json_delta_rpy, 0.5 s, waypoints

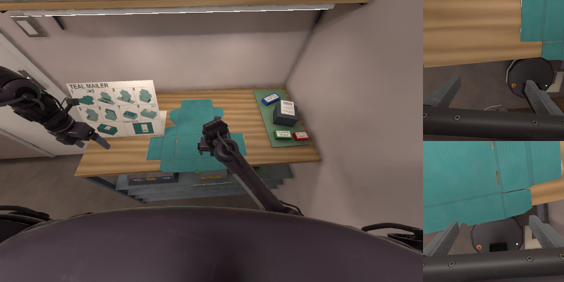R 435 5 133, 12 -2 -99, 0 -100 2, 110. L 395 480 233, 1 -6 -100, -5 -100 6, 102. Base. Head 3 58. Camera 126 7 731, 53 2 -85, 4 -100 0

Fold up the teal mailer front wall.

{"right": {"position": {"x": -26.5, "y": -25.1, "z": 16.7}, "rotation": {"roll": -2.4, "pitch": -21.0, "yaw": 0.4}, "grip": 0.43}, "left": {"position": {"x": -32.9, "y": -2.6, "z": 32.5}, "rotation": {"roll": -7.2, "pitch": -11.6, "yaw": -1.3}, "grip": 0.25}, "base": {"forward": -0.1, "left": 0.1, "turn_left": 0.0}}
